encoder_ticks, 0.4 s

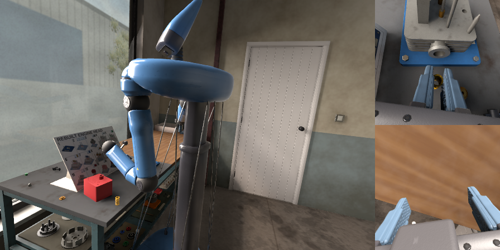R joints 52 57 47 0 -102 -102, 468 -708 157, 4 -5 -100, 77 -64 6, 94. L joints -4 -20 131 45 -101 111, 300 66 52, 5 -71 -71, -100 -7 0, 16. Torso joints 614. Base. Camera -548 800 527, 51 -84 -17, -85 -53 8
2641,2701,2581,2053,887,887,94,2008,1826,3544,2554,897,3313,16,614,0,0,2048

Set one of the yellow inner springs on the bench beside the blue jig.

2641,2701,2581,2053,886,887,94,2009,1824,3537,2551,903,3306,0,614,0,0,2048
